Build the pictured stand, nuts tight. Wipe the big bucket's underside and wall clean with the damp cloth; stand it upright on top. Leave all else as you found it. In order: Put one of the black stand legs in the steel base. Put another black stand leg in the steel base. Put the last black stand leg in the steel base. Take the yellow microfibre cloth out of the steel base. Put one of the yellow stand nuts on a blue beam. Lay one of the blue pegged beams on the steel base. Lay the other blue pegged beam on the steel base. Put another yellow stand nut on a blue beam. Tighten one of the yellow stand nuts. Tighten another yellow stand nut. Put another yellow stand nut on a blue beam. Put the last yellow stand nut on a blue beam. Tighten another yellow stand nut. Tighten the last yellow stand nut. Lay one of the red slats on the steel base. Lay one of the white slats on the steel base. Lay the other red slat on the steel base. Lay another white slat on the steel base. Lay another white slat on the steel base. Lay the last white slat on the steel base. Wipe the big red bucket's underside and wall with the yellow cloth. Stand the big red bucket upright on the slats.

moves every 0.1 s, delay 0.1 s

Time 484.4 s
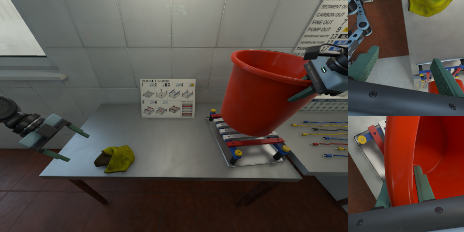C540 R601558340492590543511458590026e636534250 L409597312557582500529480594084e358573241 E500540

R498509500503500498500
R499507501505500498500
R500507500
R500507500
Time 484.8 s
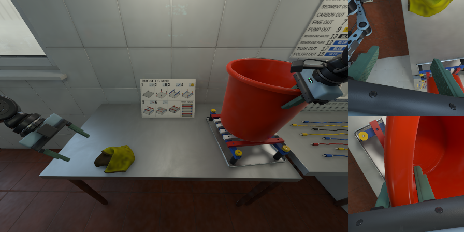C540 R600565340495591540510460591026e636535251 L410597312557582500529480594084e358573241 E500540

R500505501504500499500
R500502500
hold
hold
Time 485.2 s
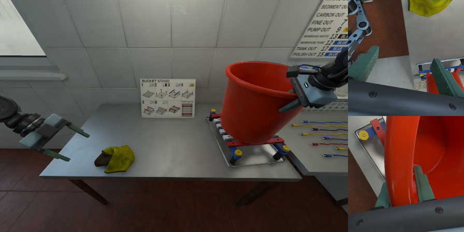C540 R600568340495592540510461592026e636536251 L410597312557582500529480594084e358573241 E500540

hold
R501502502499500500540
hold
hold
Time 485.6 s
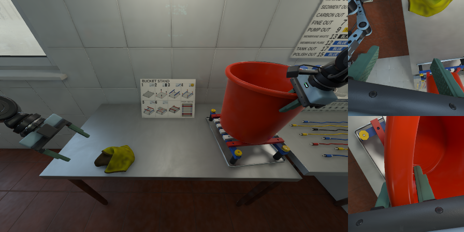C540 R600568340495592540510461592026e636535252 L410597312557582500529480594084e358573241 E500540

hold
hold
hold
R500497499
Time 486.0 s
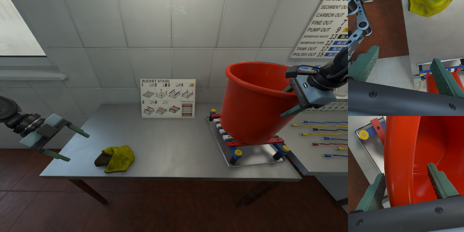C540 R600569340496592539510461592066e636536252 L410597312557582500529480594084e358573241 E500540

R501484493
R501469487
R502460483
R503457481
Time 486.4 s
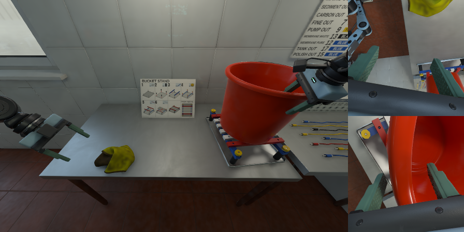C540 R600562337496592539510461592066e636534250 L410597312557582500529480594084e358573241 E500540

R507459477e502490489
R513466472e505494483
R520476467e508501478
R524483465
